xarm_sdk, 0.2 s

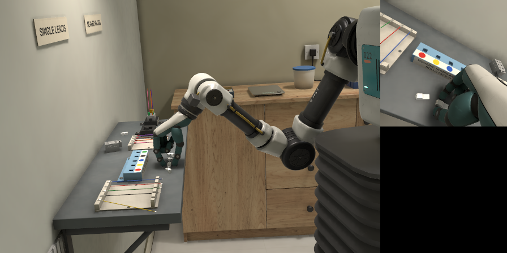R 510 -279 866, 4 17 -98, 97 -26 0, 7, tips 15 31 125, 15 62 126, 7 44 74, -10 41 65, -21 39 60. Base. Camera 599 781 1267, -14 -95 -28, -98 16 -7
arm.set_servo_cartesian([510.2, -279.1, 865.9, -179.8, -9.9, 75.2])
arm.set_gripper_position(64)
arm.move_thumb(15.1, 31.0, 124.8)
arm.move_index(15.2, 62.3, 125.6)
arm.move_middle(6.6, 44.1, 73.8)
arm.move_ring(-9.6, 40.5, 65.4)
arm.move_little(-21.1, 39.1, 59.6)
base.move(0.0, 0.0, 0.0)

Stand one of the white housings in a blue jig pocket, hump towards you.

arm.set_servo_cartesian([505.5, -277.8, 876.0, -179.8, -9.9, 75.2])
arm.set_gripper_position(60)
arm.move_thumb(15.2, 31.3, 124.8)
arm.move_index(15.6, 62.7, 125.5)
arm.move_middle(6.6, 43.2, 74.2)
arm.move_ring(-9.6, 40.2, 65.1)
arm.move_little(-20.7, 39.2, 59.9)
base.move(-0.1, 0.2, 0.0)
